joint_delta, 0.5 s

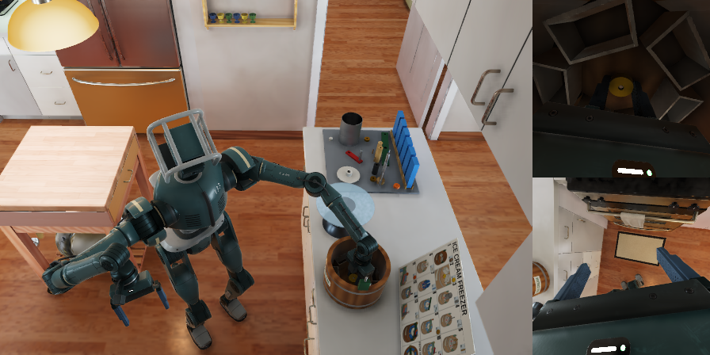R joints 130 77 -84 110 -80 107 -125, 389 -381 372, 42 0 -91, -32 -94 -15, 110. L joints 93 33 -121 44 120 -72 84, 605 352 29, -1 -11 -99, 99 -16 1, 36. Torso joints 453. Base. Camera 1019 -449 1507, -53 44 -73, 64 77 0

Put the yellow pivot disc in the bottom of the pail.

R500499500500500500500500 L500501499502500502501512 B500500500
